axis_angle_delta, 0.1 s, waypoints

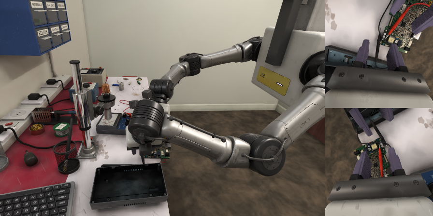R 627 191 61, 26 72 -64, 94 -35 -1, 40. L 660 269 59, 5 -51 -86, -99 -10 1, 40. Base. Camera 671 746 438, -13 -88 -45, -99 12 5

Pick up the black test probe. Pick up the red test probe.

right position: -0.1 -0.1 -1.2; rotation: -0.81 0.52 -0.26 0.5; gripper: 1.4
left position: -0.1 0.0 -1.2; rotation: -0.03 -0.53 -0.85 0.6; gripper: 1.4
base: 0.0 0.0 0.0
